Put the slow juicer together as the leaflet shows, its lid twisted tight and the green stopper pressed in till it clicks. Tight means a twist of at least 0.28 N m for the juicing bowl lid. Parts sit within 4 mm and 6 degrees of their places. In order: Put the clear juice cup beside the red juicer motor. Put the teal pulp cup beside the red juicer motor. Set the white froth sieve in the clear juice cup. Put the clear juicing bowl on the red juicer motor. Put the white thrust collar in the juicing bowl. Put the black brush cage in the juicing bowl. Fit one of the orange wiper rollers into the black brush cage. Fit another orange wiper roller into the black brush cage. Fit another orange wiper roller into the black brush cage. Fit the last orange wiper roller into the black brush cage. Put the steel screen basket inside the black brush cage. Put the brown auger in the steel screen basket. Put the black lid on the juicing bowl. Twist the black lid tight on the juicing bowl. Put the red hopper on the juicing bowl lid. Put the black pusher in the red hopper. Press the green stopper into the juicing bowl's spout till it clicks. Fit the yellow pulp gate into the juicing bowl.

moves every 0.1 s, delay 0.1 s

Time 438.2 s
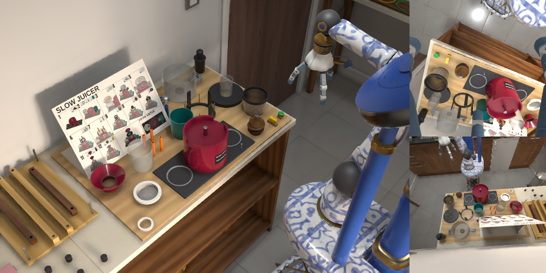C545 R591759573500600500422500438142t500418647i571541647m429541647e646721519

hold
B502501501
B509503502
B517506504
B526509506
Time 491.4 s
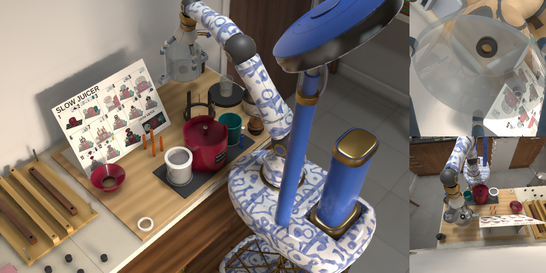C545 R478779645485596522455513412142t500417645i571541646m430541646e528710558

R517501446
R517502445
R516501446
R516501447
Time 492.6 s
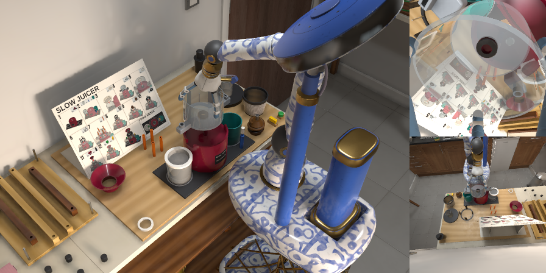C545 R497781579485596522455514412142t500417645i571541646m430541646e577697528

R504500486
hold
hold
hold
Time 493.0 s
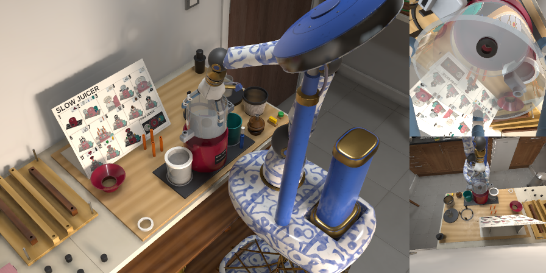C545 R499781573486597522455513412142t500417645i571541646m430541646e579698529

R498503500
R496507499500501499500
R496510499
R499512500
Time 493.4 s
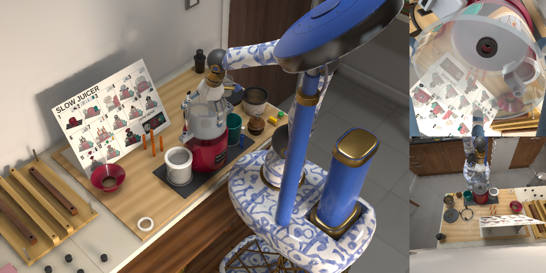C545 R498784573487597522454513412142t500417645i571541646m430541646e576697529

R501518500
R501523500t500517505m523485506
R500521500
R500514500
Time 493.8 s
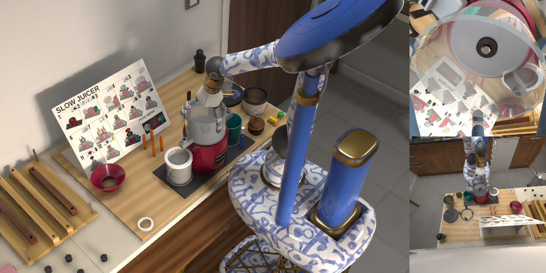C545 R498792573487597522454513412142t500416645i571541646m430541646e572697530

hold
hold
R500500500
R500500500
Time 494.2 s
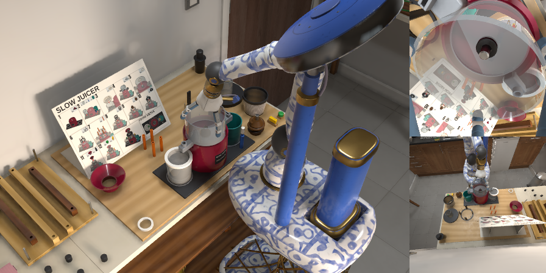C545 R498795573487597522454514412142t500416645i571541646m430541646e572697530

R500500500500500500500t500513504i484490505m517489505
Rt500504501i495497502m506496502
Rt500499500i501500500m499500500
R500500500t500499500i501501500m499501500
Rt500499500i501501500m499501500
Rt500499499i501501499m499501499
Rt500496497i504502497m496502497
Rt500492494i508504494m492505494
Rt500495497i506503496m494504496
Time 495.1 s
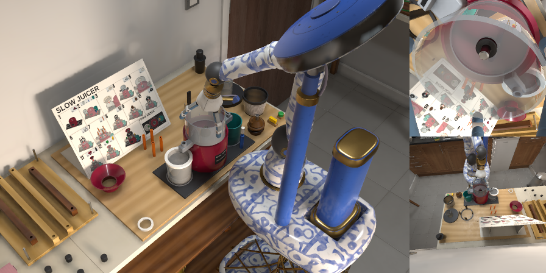C545 R498795573487597522454514412142t500411642i575544643m425543644e572697530

hold
hold
hold
R500498500
R500488500t500501500
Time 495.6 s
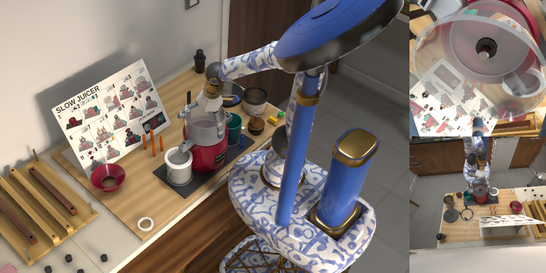C545 R498795573487597522454514412142t500407640i580546640m420546640e572697530

R500476500
R500470500
R500472500
R500482500
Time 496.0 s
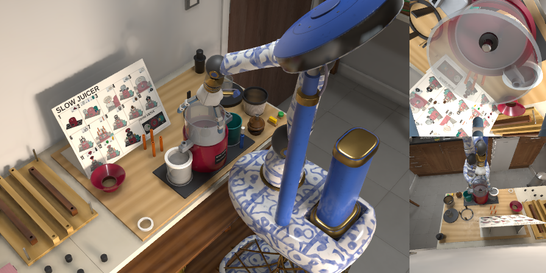C545 R498785573486597522454514412142t500408640i580546640m420546640e577697529

hold
hold
hold
R499491499t500504503i495497503m505497503
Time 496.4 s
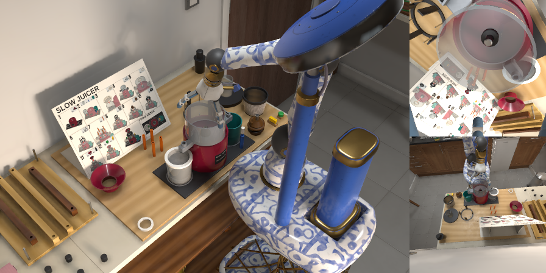C545 R498782573487597522454514412142t500408640i580546640m420546640e577697529

R498482497t500510506i490494506m510494506
R493481489t500510506i490494506m510494506
R486487480499500499500t500509504i492495504m509495504
R479498471498500498500t500507501i492496501m508495501
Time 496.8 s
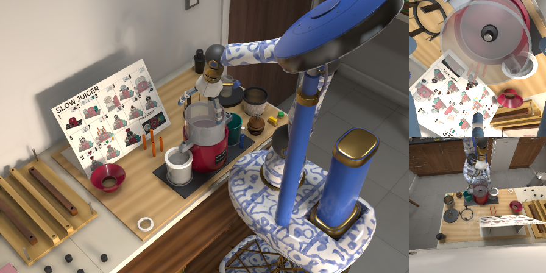C545 R496776570487597522454514412142t500417646i571541646m429541646e577697528

R476509466497500498500t500505500i490494500m511494500
R474515461497500499500t500505500i489494500m510494500
R472517457497499499500t500507500i489494500m510494500
R471520456496499498500t500510500i489494500m510494500
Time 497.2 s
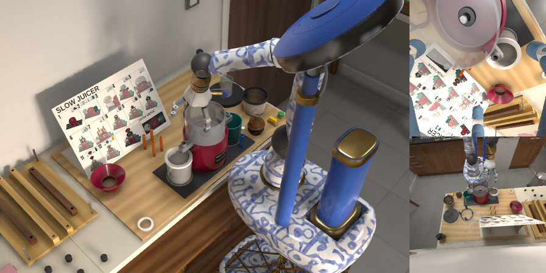C545 R485780555489598519454512412124t500425647i559534646m441534647e567696529

R470524457496500498500t500509500i489494500m510494500
R472527459496500499500t500508500i489494500m510494500
R473530460496500499500t500508500i489493500m510494500
R474533462496500499500t500508500i489494500m510494500
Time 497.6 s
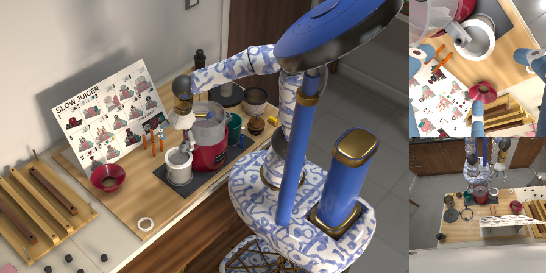C545 R473790537492599514455509411097t500437647i546527646m453527647e550697528

R475537465496500499500t500509500i490494500m510494500
R478539467496500499500t500510500i496497500m504497500
R478540468496500499500t500510500i497498500m504497500
R478540468497499499500t500509500e459518487
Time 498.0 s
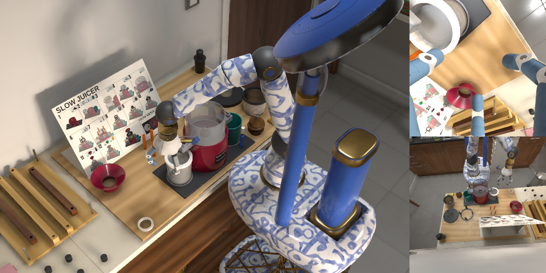C545 R462806523495599509455506411075t500449647i536521646m463521647e532703526

R477541468497499499500t500502500m501500500e460521485
R477541468496500499500t500504499i492496499m508496499
R478541469496500499500t500503500i499500500m501500500
R478540469497500499500t500505500
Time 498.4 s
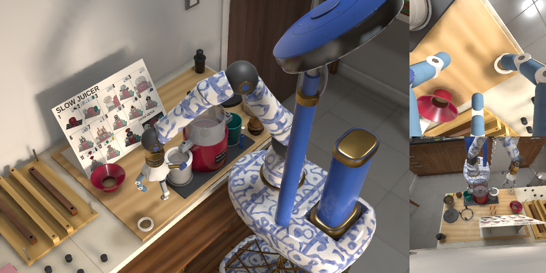C545 R452823509498600505455503411064t500455647i532519646m467519646e515713520

R479538469497500499500t500503500i499499500m501499500
R483530476497500500500t500503500i502501500m499501500
R488521485498500500500
R494511493i502501500
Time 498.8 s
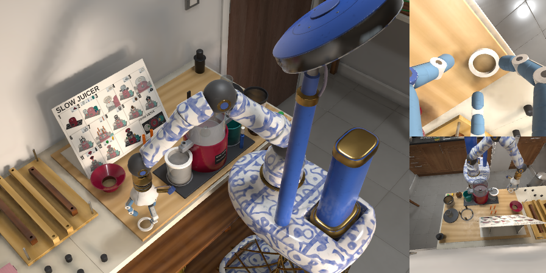C545 R445837497500600501455501411062t500459647i533519646m467519647e504724515

R498504497
hold
hold
R500510501499500501500
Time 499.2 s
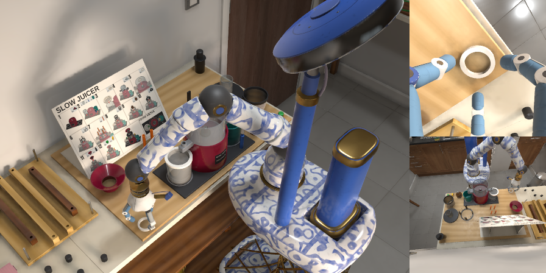C545 R444839496500600501455501411064t500460647i534520646m466520647e503724515

R500519501
R501518501499500500500
R501510500
R501507500
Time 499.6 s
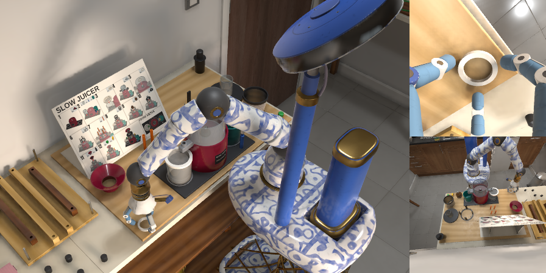C545 R444845496500600499455499411064t500460647i534520646m466520647e500727515

R500506500
hold
hold
R500501500t500505500i496498500m504497500
R500500500
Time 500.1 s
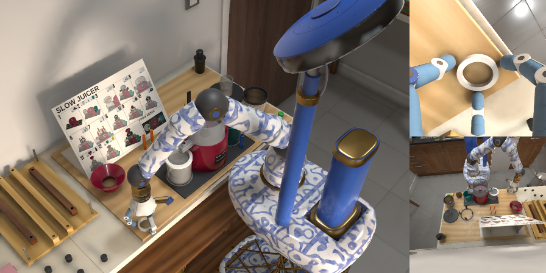C545 R444846496500600500455500411064t500460647i534520646m466520646e500728515

R500499500i496498500
Rt500505500i496498500m504498500
Rt500505500i496498500m504498500
Rt500505500i497498500m504498500
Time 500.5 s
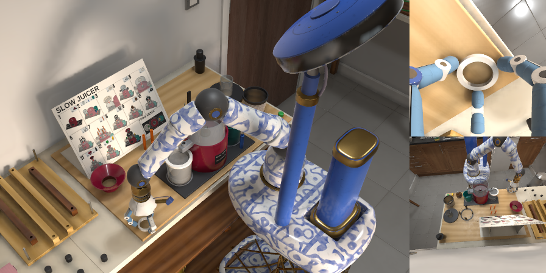C545 R444846496500600500455499411053t500465647i530518646m470517646e500728515

Rt500501500i500499500m501499500
Rt500502499i498498499m503498499
hold
R500499500
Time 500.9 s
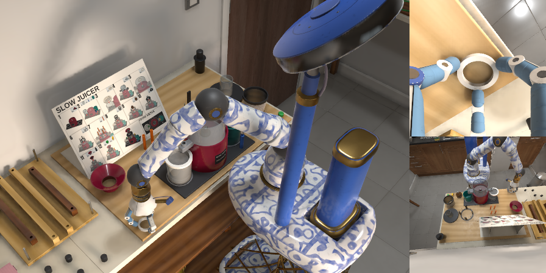C545 R444846496499600499455499411051t500466647i529517646m471517647e500728515

R500498500m502498499
R500497500
R500496500
R500493501
